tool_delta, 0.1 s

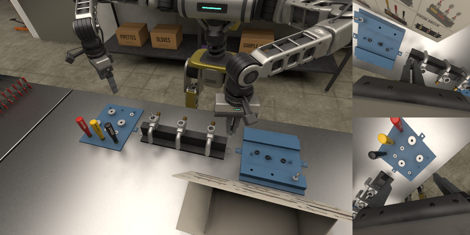R -301 443 617, 0 100 0, -62 0 79, 110. L 132 466 376, 0 100 0, -99 0 12, 7. Base. Camera 1498, -6 73 68, 100 8 0

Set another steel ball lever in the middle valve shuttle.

R500500499500500500500 L481547493500500500493 B500500500
